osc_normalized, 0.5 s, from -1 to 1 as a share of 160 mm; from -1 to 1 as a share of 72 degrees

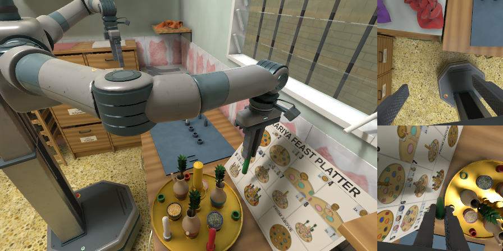R 601 -657 211, 0 0 -100, -100 8 0, 17. L 415 195 326, 0 0 -100, 0 -100 0, 128. Base. Camera 204 -938 633, 42 70 -57, 86 -51 0

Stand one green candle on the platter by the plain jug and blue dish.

[-0.378, -0.294, -0.341, 0.000, 0.000, 0.000, 1.00, -0.002, 0.000, 0.001, 0.000, 0.000, 0.000, -1.00, 0.000, 0.000, 0.000]
